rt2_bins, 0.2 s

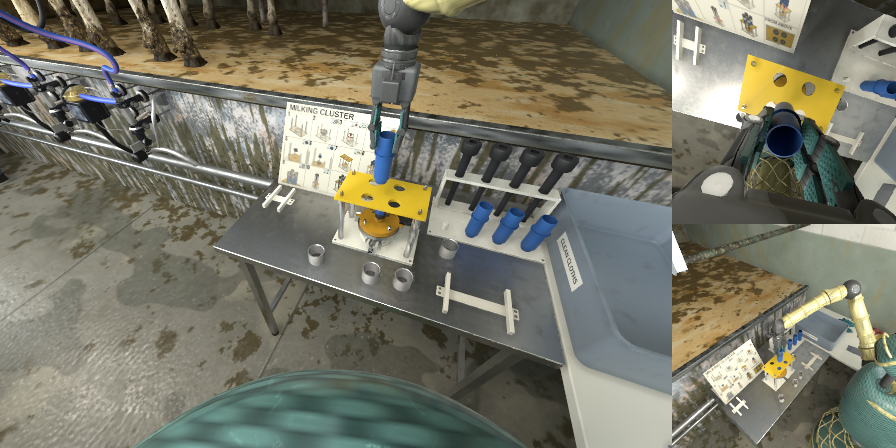R 675 -53 347, 0 -1 -100, -26 -97 1, 37. Camera 130 8 623, 70 7 -71, 10 -100 0

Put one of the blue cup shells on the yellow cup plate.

0 123 145 113 128 128 128 192
